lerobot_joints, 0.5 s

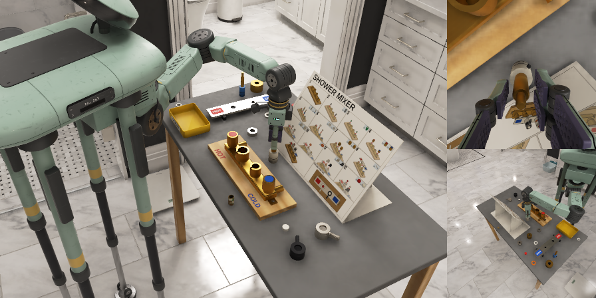R joints -18 102 80 115 74 94 136, 550 -284 87, 0 0 -100, 81 58 0, 30. Torso joints 617. Base. Camera -396 -980 1022, 55 54 -64, 70 -71 0
{"j1.pos": -18.1, "j2.pos": 102.3, "j3.pos": 79.5, "j4.pos": 115.0, "j5.pos": 74.4, "j6.pos": 94.0, "j7.pos": 135.9, "grip.pos": 25, "t1.pos": 617.0, "forward.pos": 0.0, "left.pos": 0.0, "turn_left.pos": 0.0}

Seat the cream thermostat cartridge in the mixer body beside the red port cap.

{"j1.pos": -18.1, "j2.pos": 101.2, "j3.pos": 81.1, "j4.pos": 115.7, "j5.pos": 75.9, "j6.pos": 92.9, "j7.pos": 135.7, "grip.pos": 23, "t1.pos": 617.0, "forward.pos": 0.0, "left.pos": 0.0, "turn_left.pos": 0.0}
